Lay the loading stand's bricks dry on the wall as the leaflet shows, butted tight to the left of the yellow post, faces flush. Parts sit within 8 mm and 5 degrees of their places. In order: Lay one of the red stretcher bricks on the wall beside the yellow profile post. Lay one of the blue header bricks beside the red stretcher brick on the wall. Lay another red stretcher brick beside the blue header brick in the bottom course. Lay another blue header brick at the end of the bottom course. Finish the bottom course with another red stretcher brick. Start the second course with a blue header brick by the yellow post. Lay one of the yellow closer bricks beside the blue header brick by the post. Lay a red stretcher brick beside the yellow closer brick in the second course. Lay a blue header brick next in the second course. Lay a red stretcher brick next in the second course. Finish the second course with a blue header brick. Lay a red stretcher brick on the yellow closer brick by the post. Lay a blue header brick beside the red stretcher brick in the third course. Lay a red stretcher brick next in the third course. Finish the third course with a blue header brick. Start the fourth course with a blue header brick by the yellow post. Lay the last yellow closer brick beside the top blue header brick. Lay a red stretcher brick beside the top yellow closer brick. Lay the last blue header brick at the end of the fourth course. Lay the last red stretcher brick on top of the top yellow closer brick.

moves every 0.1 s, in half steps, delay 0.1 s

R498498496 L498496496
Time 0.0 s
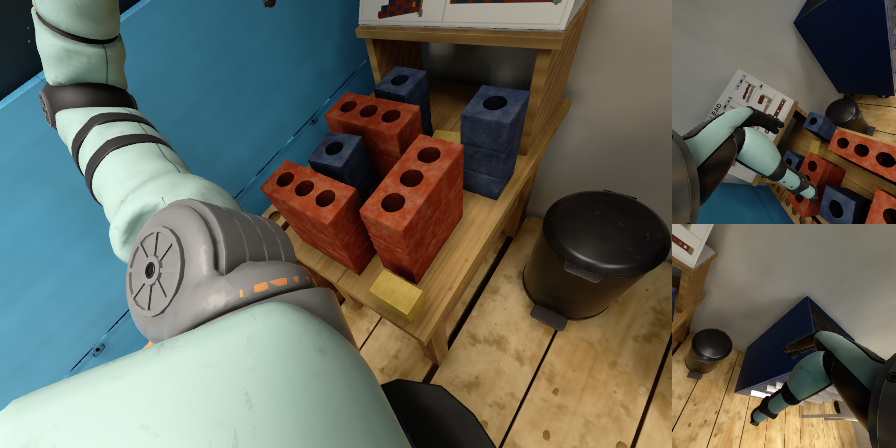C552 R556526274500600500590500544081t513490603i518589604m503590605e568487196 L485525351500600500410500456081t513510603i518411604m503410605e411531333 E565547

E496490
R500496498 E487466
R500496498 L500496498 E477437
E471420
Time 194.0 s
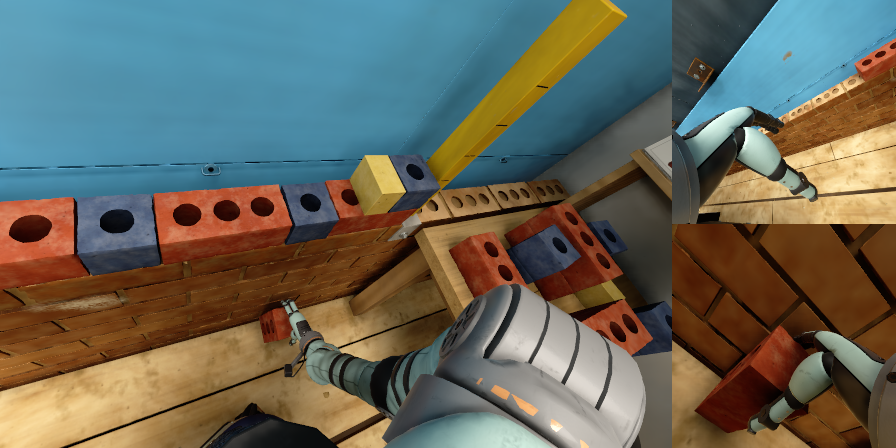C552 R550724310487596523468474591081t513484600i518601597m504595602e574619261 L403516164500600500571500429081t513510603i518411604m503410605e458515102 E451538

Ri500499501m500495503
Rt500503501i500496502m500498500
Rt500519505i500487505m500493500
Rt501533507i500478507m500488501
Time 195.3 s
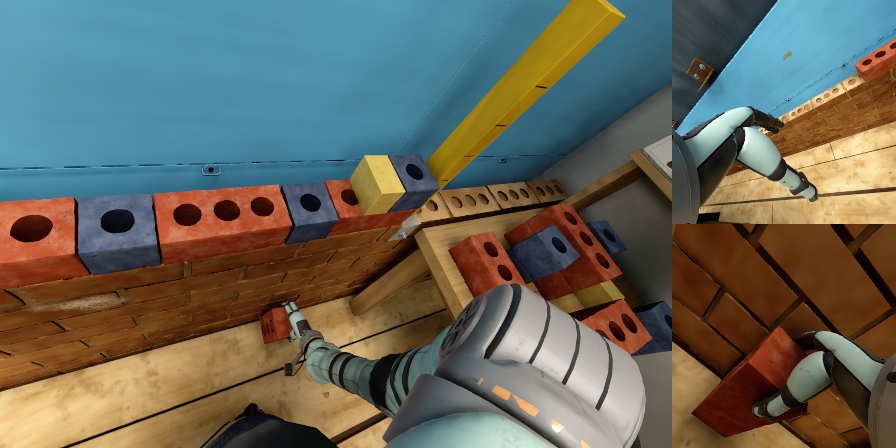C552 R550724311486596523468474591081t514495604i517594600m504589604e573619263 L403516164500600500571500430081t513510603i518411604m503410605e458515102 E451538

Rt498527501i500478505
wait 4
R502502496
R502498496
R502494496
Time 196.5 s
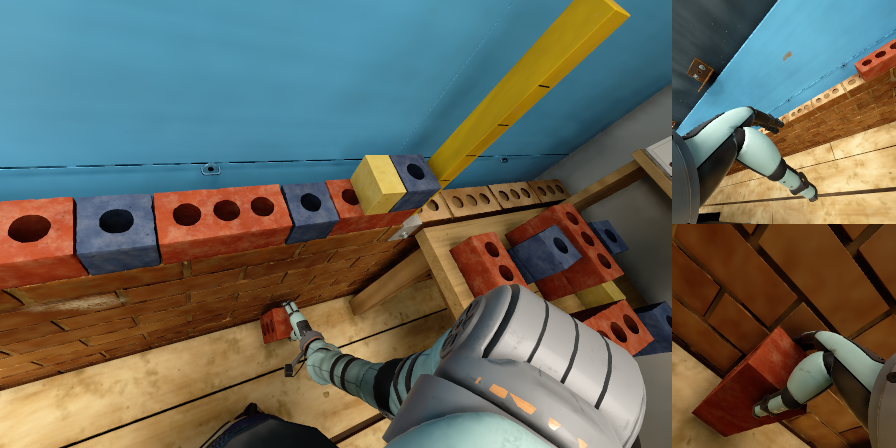C552 R550723309487596523468474591081t514495604i518594600m503589605e575618260 L403515164500600500571500429081t513510603i518411604m503410605e457515101 E451538

R502474496
R502472496t501530500m500488501
R502472496
R504460496
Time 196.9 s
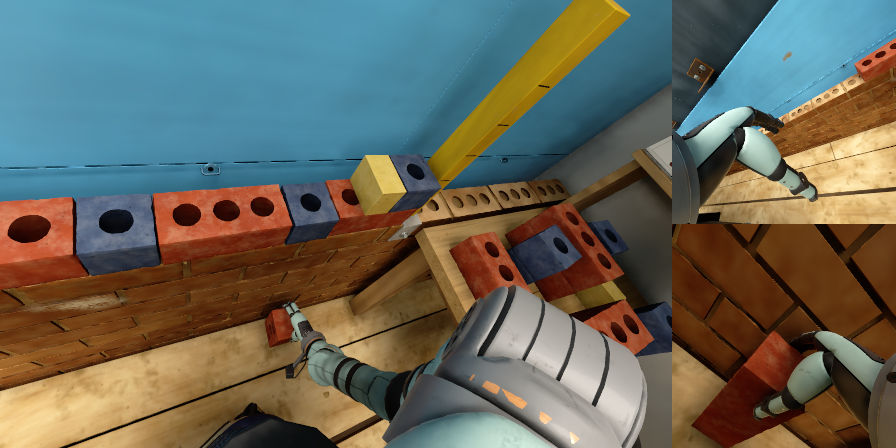C552 R550721308487597522468475591081t512494604i518590601m504589605e579617255 L403515164500600500571500429081t513510603i518411604m503410605e458515101 E451538

R504464496
R502476496
Rt501537499i499480504m500477498
R500512498t503535488i500471497m500472495
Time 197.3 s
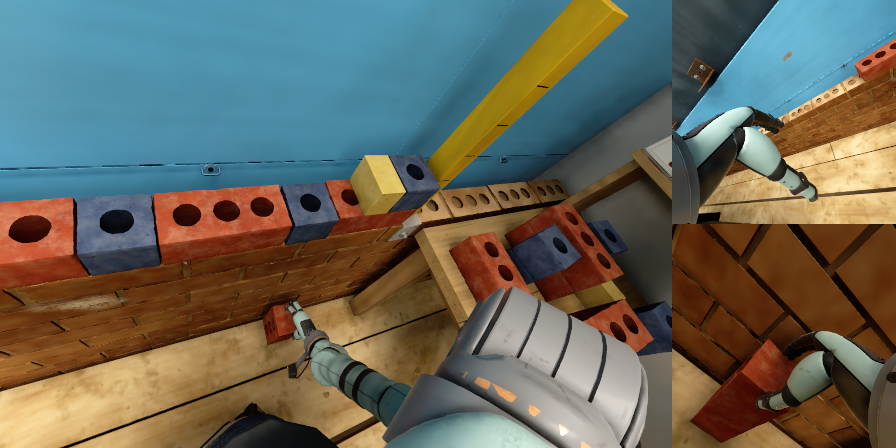C552 R550715308487597522468474591053t513512605i517576604m504580606e584615249 L403516164500600500571500430081t513510603i518411604m503410605e458515102 E451538

Rt503530486i500469493m500473494
R499510506t503524488m500482496
Rt502513494i500492497m500492499
Rm500498501
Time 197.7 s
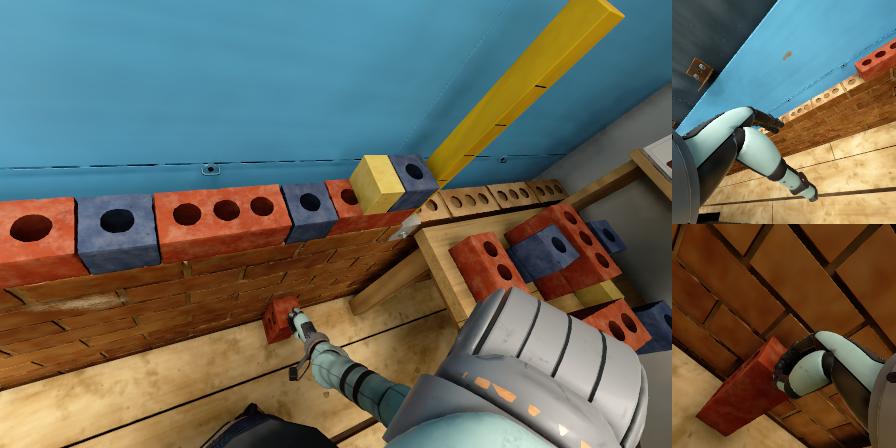C552 R551716307487597522468475591000t515536599i517545600m504550601e583615250 L403516164500600500571500430081t513510603i518411604m503410605e457515102 E451538

R500498500500500500500i500499500
hold
hold
hold
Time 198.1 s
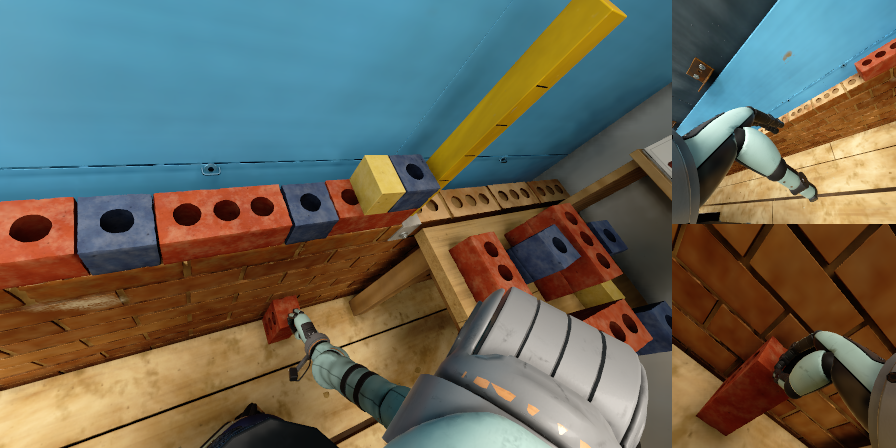C552 R551716307487597522468475591000t515537599i518546601m504549601e584615249 L403516164500600500571500429081t513510603i518411604m503410605e457515102 E451538

hold
R500488500
R502474496t500503499i500504502m500506502
R505466485t498476507i500523504m500526504
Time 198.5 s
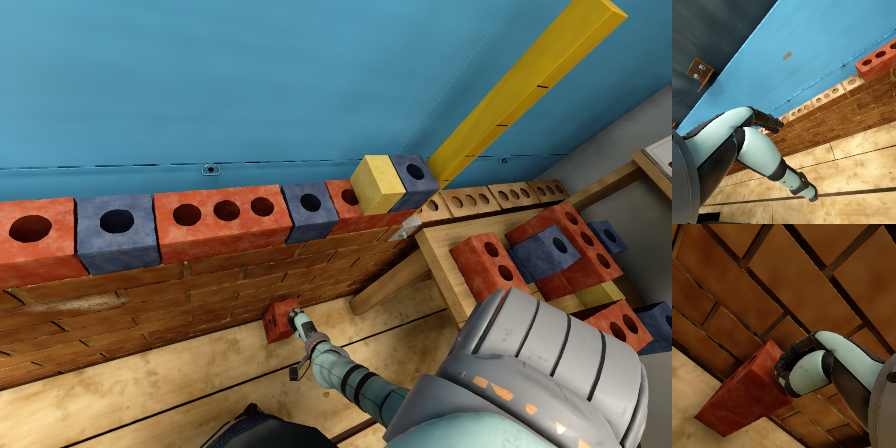C552 R551713307487597522468475591000t515541598i518549602m504549602e585614246 L403516164500600500571500429081t513510603i518411604m503410605e457515102 E451538

R506462477t498448504i501542500m500539502
R509464471t498446500i500537499m500537499
R511468467i500527495m500523497
R509474471m500513496
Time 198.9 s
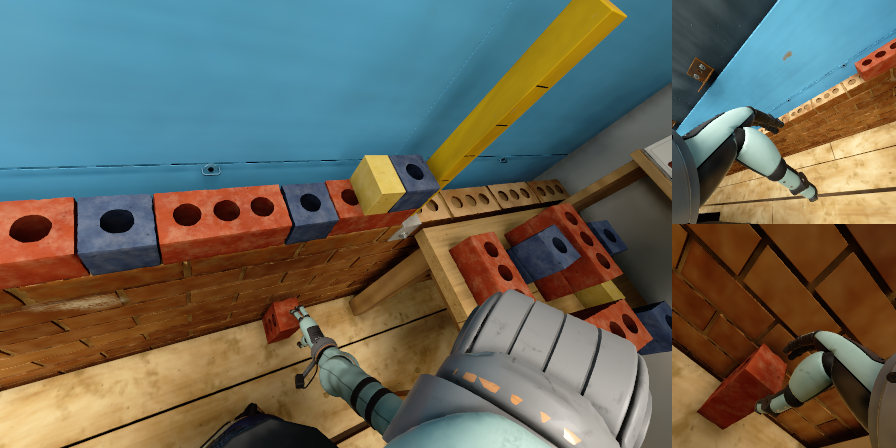C552 R553707302487597522468475591081t513492603i518588603m504588604e588610238 L403516164500600500571500430081t513510603i518411604m503410605e457515102 E451538

R506484477
R503492488
hold
hold
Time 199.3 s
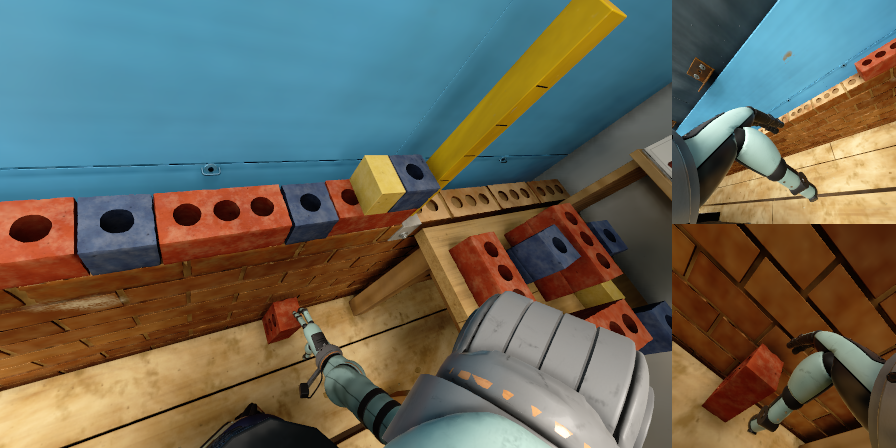C552 R555704298487597522467475591081t512483600i518596601m503597601e590607232 L403516164500600500571500429081t513510603i518411604m503410605e457515102 E451538

R502498500
hold
R502498498
hold
hold
R502498500
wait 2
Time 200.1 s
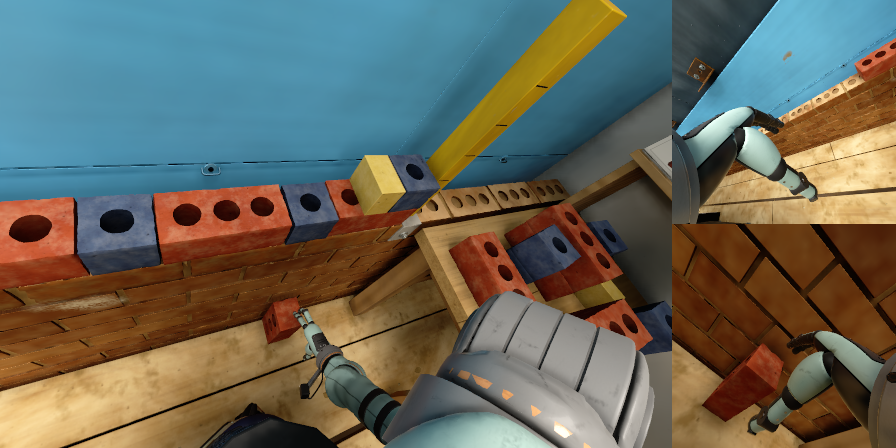C552 R555704298487597522467475591081t512483600i518596601m503597601e591607232 L403516164500600500571500429081t513510603i518411604m503410605e457515102 E451538

R500498502500502502500
R495492511503510510500
R486482525508524521500e499506512
R486476540513540533500e500510522
R496474547514558539500e497512526
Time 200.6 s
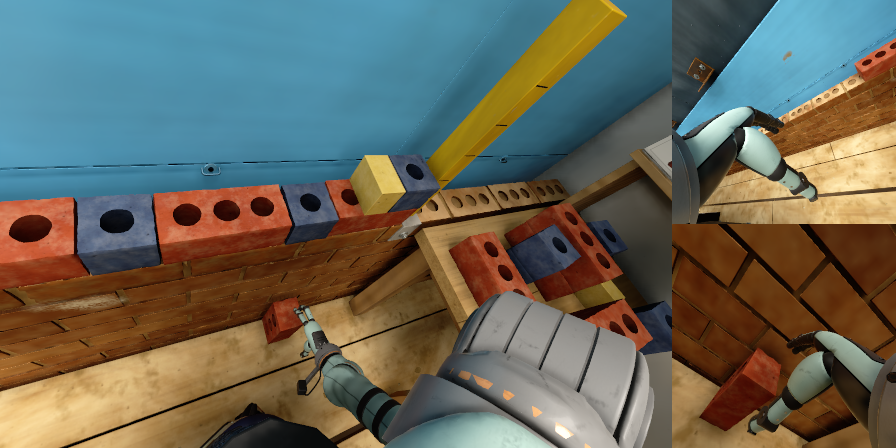C552 R553702301481595526478470593081t512483600i518596601m504597601e591608233 L403516164500600500571500429081t513510603i518411604m503410605e457515102 E451538

R512480545512574541500e495514531
R531494531506586540500e493516535
R547512508495592533500e491514535
R554528481484592524500e489514535
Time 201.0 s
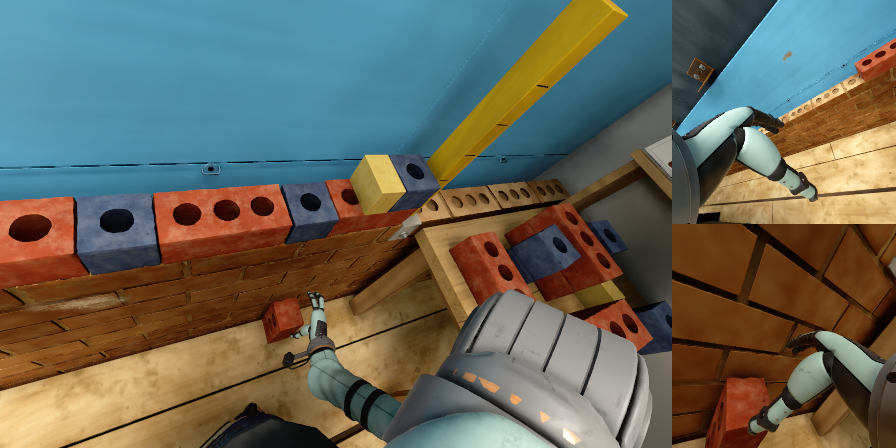C552 R554698310471585544539468587081t512483600i518596601m504597601e590610240 L403516164500600500571500429081t513510603i518411604m503410605e457515102 E451538

R552538457477586516500e489512533
R543538442473574509500e491512529
R528530441474558503500e492508525
R516518454480540500500e494506519
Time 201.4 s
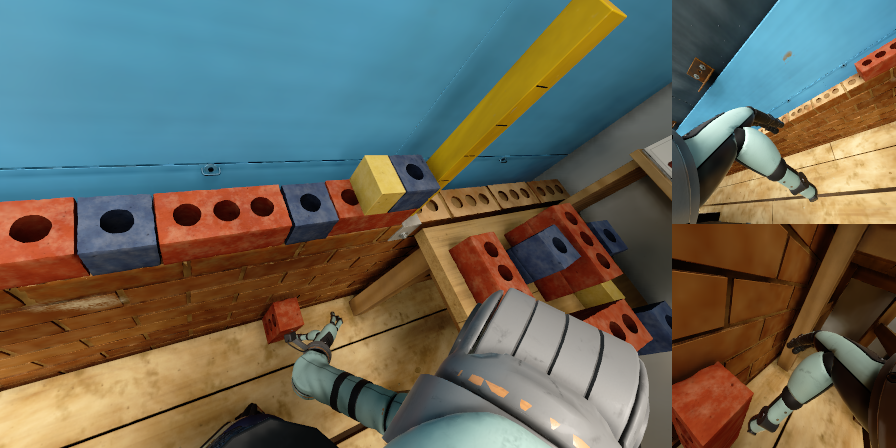C552 R566706303489590543587487548081t512483600i518596601m504597601e588613247 L403516164500600500571500429081t513510603i518411604m503410605e457515102 E451538

R508508475488520499500e495504509
hold
R500498500498502500500
R500498500
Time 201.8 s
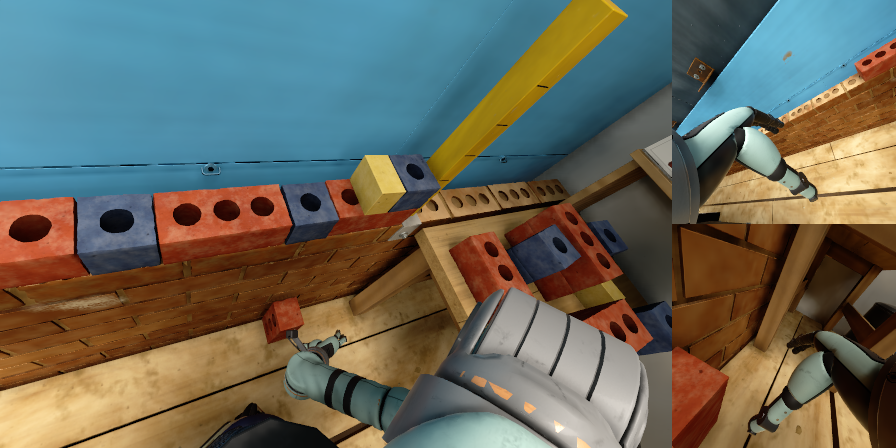C552 R570709297498593536594490532081t512483600i518596601m504597601e587614249 L403516164500600500571500429081t513510603i518411604m503410605e457515102 E451538

hold
B503501500
B515504500
B529507500
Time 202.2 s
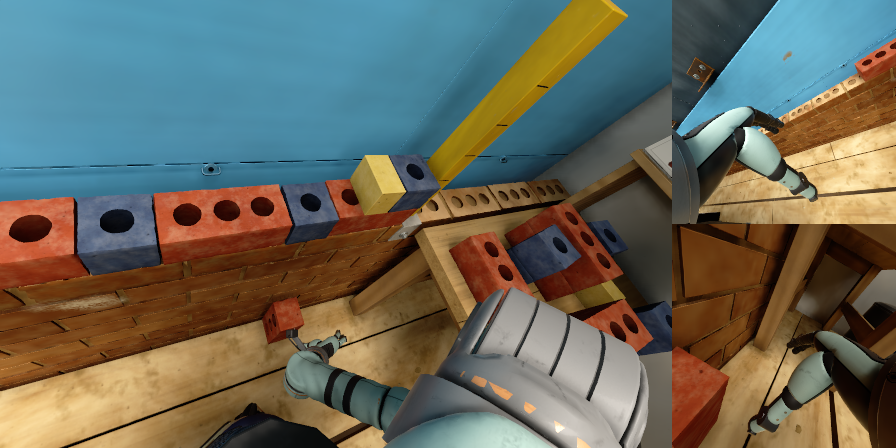C552 R569709297498593536594490532081t512483600i518596601m504597601e584614250 L403516164500600501571501430081t513510603i518411604m503410605e455515103 E451538

B540509500
B542509500
B535508500
B522505500
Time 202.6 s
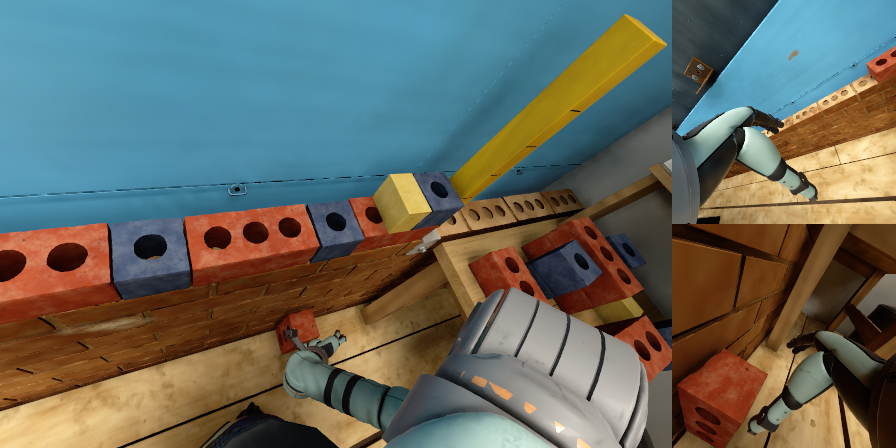C552 R570709297498594535594490532081t512483600i518596601m504597601e587613248 L403516164501600500571500429081t513510603i518411604m503410605e458515102 E451538

hold
hold
hold
hold
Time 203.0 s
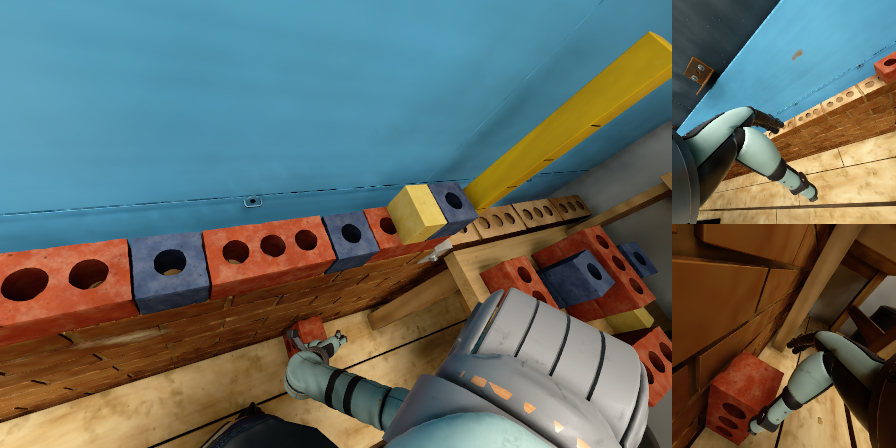C552 R570708297498593536594490532081t512483600i518596601m504597601e587614248 L404515163500600501571500430081t513510603i518411604m503410605e458515102 E451538

hold
hold
hold
R499508508t500501500i500499500m500499501
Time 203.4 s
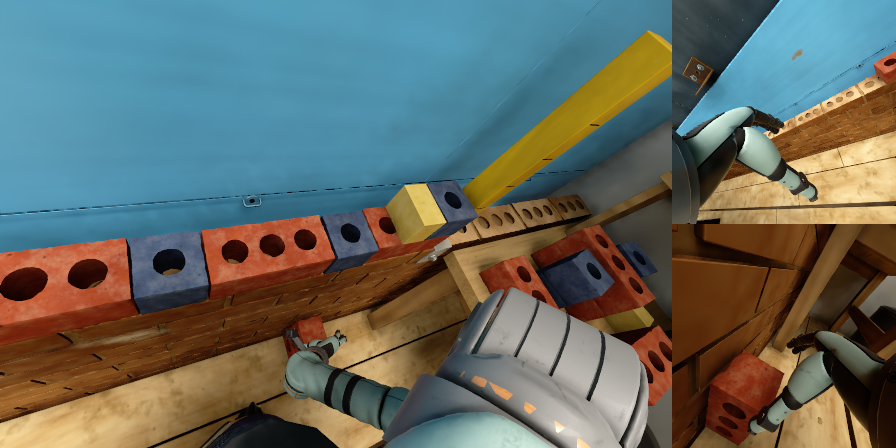C552 R570709297498593535594490532081t512483600i518596601m504597601e587614248 L403516164500600500571500429081t513510603i518411604m503410605e458515102 E451538

R496518517502500502500
R494522519504500502500
R492522521504500502500
R494522519
